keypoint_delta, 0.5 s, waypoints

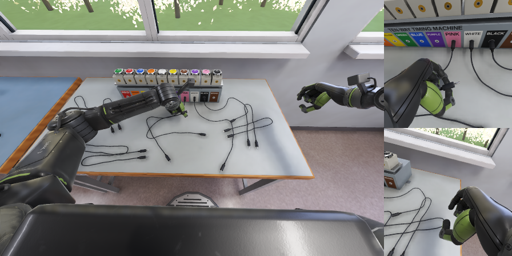R 417 365 363, -40 90 16, 20 -9 98, 13, tips 17 27 106, 17 67 108, 7 43 74, -10 40 66, -21 39 59. L -38 499 424, 42 90 -7, 44 -27 -85, 2, tips 17 -34 106, 19 -56 108, 6 -45 62, -10 -42 56, -22 -41 51. Base. Head 1 56. Camera 558, 0 83 56, 100 0 0

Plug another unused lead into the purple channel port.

R500500500499500495501500504t499500500i500500500m500500500r500499499l500500500 L463509525517492545508494523t501492496i501507496m500500500r499500501l501501501 B500500500
